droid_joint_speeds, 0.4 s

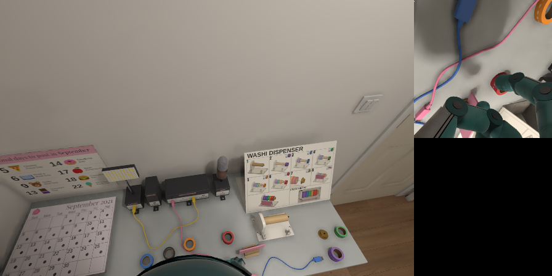R joints 48 -27 117 -4 -94 -41, 241 -113 66, 55 -8 -83, 82 -11 56, 35, tips 0 28 101, 22 13 152, -21 12 152. Torso joints 818. Base. Camera 108 -15 913, 67 -12 -74, -18 -98 0

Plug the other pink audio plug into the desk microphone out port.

[-0.01, 0.01, 0.00, 0.00, 0.00, 0.01, 0.68, 0.000, 0.001, 0.005, 0.017, 0.010, 0.001, -0.015, 0.009, 0.001, 0.000, 0.000, 0.000, 0.000]
